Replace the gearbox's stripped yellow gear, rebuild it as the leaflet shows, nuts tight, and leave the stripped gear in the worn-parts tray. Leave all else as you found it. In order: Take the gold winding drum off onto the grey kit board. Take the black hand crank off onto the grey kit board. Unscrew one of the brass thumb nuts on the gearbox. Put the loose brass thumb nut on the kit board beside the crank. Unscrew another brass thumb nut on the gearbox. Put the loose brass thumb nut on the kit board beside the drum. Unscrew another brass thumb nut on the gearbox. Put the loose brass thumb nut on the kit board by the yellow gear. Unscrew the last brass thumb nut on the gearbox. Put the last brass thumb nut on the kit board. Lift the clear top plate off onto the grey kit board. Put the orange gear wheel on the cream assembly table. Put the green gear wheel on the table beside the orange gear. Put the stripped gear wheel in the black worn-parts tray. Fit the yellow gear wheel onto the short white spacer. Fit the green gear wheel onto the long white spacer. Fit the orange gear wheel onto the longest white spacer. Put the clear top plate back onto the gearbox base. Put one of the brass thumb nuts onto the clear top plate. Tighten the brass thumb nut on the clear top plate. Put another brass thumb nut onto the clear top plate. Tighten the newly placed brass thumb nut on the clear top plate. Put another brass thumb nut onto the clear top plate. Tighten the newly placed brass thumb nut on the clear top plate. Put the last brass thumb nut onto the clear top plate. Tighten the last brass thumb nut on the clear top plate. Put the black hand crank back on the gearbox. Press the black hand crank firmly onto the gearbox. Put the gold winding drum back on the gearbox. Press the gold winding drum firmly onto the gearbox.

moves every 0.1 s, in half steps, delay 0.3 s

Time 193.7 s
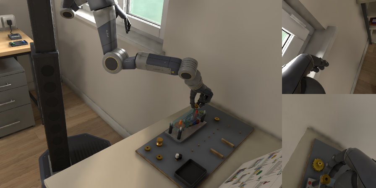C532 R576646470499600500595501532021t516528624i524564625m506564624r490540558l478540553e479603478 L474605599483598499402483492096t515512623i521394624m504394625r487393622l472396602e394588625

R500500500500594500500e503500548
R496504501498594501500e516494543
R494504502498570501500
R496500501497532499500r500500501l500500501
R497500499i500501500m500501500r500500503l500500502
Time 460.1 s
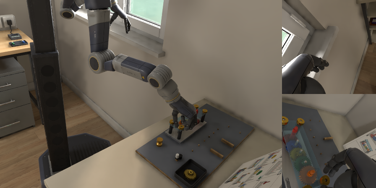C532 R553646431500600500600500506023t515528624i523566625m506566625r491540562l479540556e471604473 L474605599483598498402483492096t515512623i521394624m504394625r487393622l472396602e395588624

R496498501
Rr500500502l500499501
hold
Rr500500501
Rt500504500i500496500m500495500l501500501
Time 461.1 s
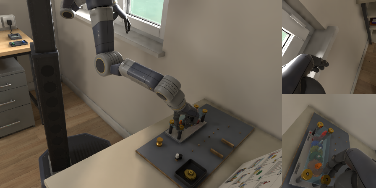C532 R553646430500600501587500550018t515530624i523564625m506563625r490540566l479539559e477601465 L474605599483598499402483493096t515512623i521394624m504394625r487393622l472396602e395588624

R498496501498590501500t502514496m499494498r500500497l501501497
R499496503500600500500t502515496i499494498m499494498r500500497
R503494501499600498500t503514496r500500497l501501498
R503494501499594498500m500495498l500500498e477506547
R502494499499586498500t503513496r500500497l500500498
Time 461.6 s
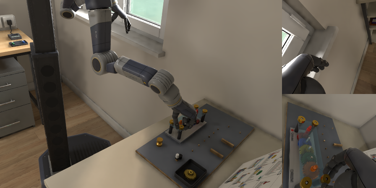C532 R553646430499600501600501496015t514532624i523562625m506561625r490540562l479540556e469605477 L474605599483598499402483493096t515512623i521394624m504394625r487393622l472396602e395588624

R504494499497584499500t503511497i499495499m500496499r500501497l500500498
R501494497497586499500l500501498
R501496497497586499500t503509497i499497499m500497499e530496506
R500498500498558501500t501504499i500498499m500499499r500499500l501500500
R501500502500520500500t499500500i500501500m500501500r500499501l500499501
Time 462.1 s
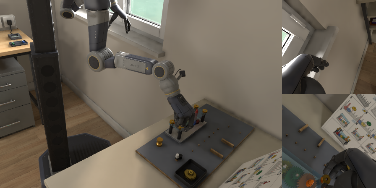C532 R553646430500600501563500422015t514532624i523562625m506561625r490541558l479540553e466605484 L474605599483598499402483493096t515512623i521394624m504394625r487393622l472396602e395588624

R499498498500476500500t500498500i500502500m500502500
R499496498500436500500t501497500i500503500m500503500r500500501
R499496496500420500500t501498500
R499498496500416500500i500501500e491502488
R502496499499412498500m500502500r500500502l501500502e500500472
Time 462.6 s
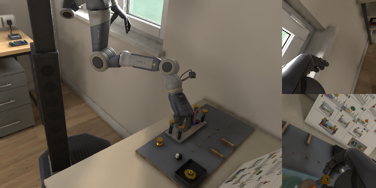C532 R553646431500600500562500421020t514529624i523564625m506563625r490540559l478540553e467605485 L474605599483598499402483493096t515512623i521394624m504394625r487393622l472396602e394588624

R500498500500408500500m500501500e510496458
R496500501500404500500
R496500499502400499500
R496502499502394499500
R496502499502416499500t501502500i500501500m501500500r500500505l500499504
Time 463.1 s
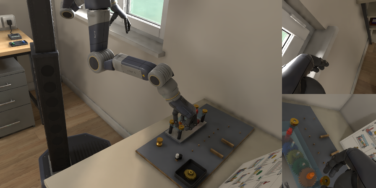C532 R553646431500600499600500495023t514527624i523565625m506565625r490540561l479540555e469604477 L474605599483598499402483493096t515512623i521394624m504394625r487393622l472396602e394588624

R496502501502460499500t501506499i500499500m500498500r500500504
R496500501501492502500t501504500i500498500m500497500r500500504
Rt501503499i500499500m500499500
R498496501500526500500t501507498i500498499m500498499r500500499l500501499
R498498501500570500500t501511497i499496499m500497498r500500497l501500497
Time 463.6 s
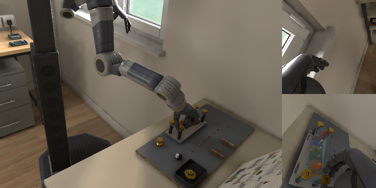C532 R553646430500600500587500550019t515530624i523564625m506564625r491540565l479539559e476601465 L474605599483598499402483493096t515512623i521394624m504394625r487393622l472396602e394588624

R499496503500596500500t501509497i500497499
R501494504500602500500t502510497r500500497l501500497
R503494503499598498500t503511497i499496499m500497499r499500497
R502494499499590498500t504511497l500500498e481506541
R504494499497586499500t504512497i499496499m500496499r500500497l500500498
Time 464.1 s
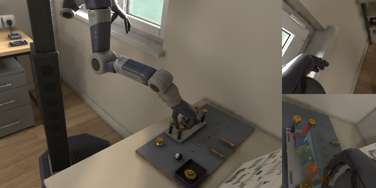C532 R553646430499600501599501488015t513532623i524563624m506562624r491540562l479539556e468605478 L474605599483598499402483493096t515512623i521394624m504394625r487393622l472396602e395588624

R504496499497586499500l500500498
R501496497497588499500t504513497r500501497l500501498e520498508
R501496497497576499500t502508498i500497499m500498499r500500499
R500498500497542499500t500502500i500499500m500499500r500500501l500500501
R500500500500502500500t500499500i500501500m500501500
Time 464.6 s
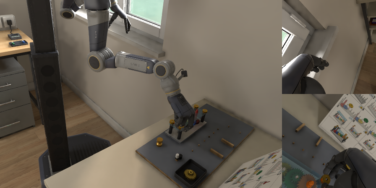C532 R553646430500600501558501418015t514532624i523562625m506561624r490540558l479540553e467605485 L474605599483598499402483493096t515512623i521394624m504394625r487393622l472396602e395588624

R499498498500460500500t500498500i500502500m500502500
R499496496500430500500
R499496496500418500500
R501496497500414500500i499500500e498500482
R502498499499412498500e505498466
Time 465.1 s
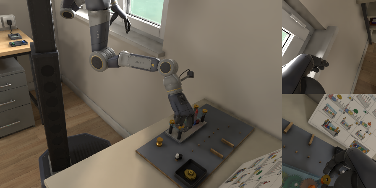C532 R553646430500600500566500425019t514529624i523564625m506563624r490540559l479540554e466605485 L474605599483598499402483492096t515512623i521394624m504394625r487393622l472396602e394588624

R497500499500408500500t500501499i500499500e515494454
R497500499502402499500
R497502499502396499500t500502499
R496504501502398499500
R496502501502432499500
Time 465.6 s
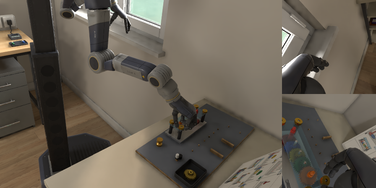C532 R553646430499600500600501502020t514529624i523563625m506564624r490540559l479540554e470604476 L474605599483598498402483493096t515512623i521394624m504394625r487393622l472396602e394588624

hold
R496498501500496500500t500502500
hold
Rt501498501i500499501m500499501r500500507l500500506
Rt501501500i500501500m500500501r500500506
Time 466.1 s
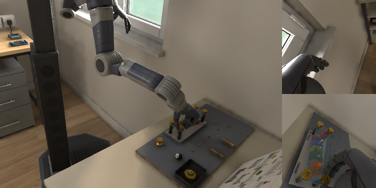C532 R553646430500600500587500550019t514529623i523563625m506564624r490540559l479540554e476601465 L474605599483598499402483493096t515512623i521394624m504394625r487393622l472396602e395588624

R498500501t502507499i500498500m500497500r499501503l500500503
Rt502514497i499495499m500495498r500500497l501500497
R498498501500506500500t502514496i499494498m500494497r500500497l501500497
R498496501500544500500i499494498r500500497l501501497
R498496501500586500500t501513496m500494498r500500497l500501498
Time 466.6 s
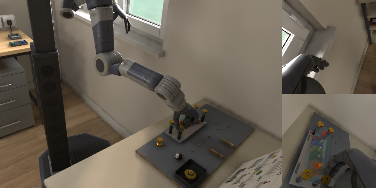C532 R553646430500600500587500550016t515531624i523562625m506562625r490540564l479539558e476601465 L474605599483598499402483493096t515512623i521394624m504394625r487393622l472396602e394588624

R501494502500600500500m500495499l500500498
R501494502500600500500r500500497l500500498
R502494499499594498500r500501497l500501498e474508550
R501494497497588499500
R501494497497586499500
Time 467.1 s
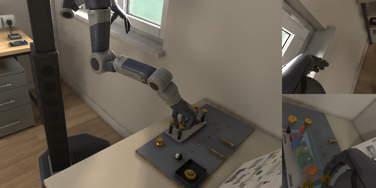C532 R553646431499600501598501481014t514532624i523561625m506562625r490540559l479540554e467605479 L474605599483598499402483493096t515512623i521394624m504394625r487393622l472396602e395588624

R501494497497586499500t503513497r499501499l500501498
R499496498500586500500t503512497e530498506
R499496498499564498500t501506499i500498500m500497499l500500499
R498500501t499500500i500501500m500501500r501499501l500499501
R498498501498484501500t500498500i500502500m500502500
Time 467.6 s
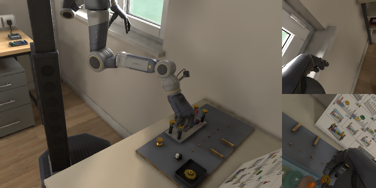C532 R553646431500600501552501415014t514532624i523561625m506561625r490542557l478542551e468605484 L474605599483598499402483492096t515512623i521394624m504394625r487393622l472396602e395588624

R499498498499444503500t500498500i500503500m500503500
R499496496501422502500
R499496496500416500500t500499499i500501500e490500491
R501498497499416498500i500499500
R500500500500414500500i500499500e508496465
